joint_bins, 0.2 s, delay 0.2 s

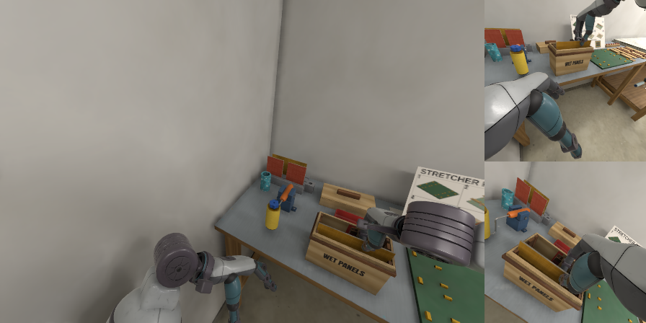R joints 67 79 -60 141 39 -84 84, 522 -339 173, 6 -2 -100, 93 -37 6, 0, tips 23 48 151, 31 69 152, 6 67 150. L joints 17 14 -15 139 52 -99 19, 374 -11 98, -40 -41 -82, -78 62 7, 119, tips 21 14 152, 30 -130 154, 6 -130 154. Torso joints 526. Base. Camera 169 6 646, 86 6 -51, 7 -100 0

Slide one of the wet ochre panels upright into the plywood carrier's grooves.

128 128 128 128 128 128 128 5 128 127 128 128 128 128 128 128 128 128 128 128 128 128 128 128 255 128 128 128 128 128 128 128 128 128 128 128 128 128
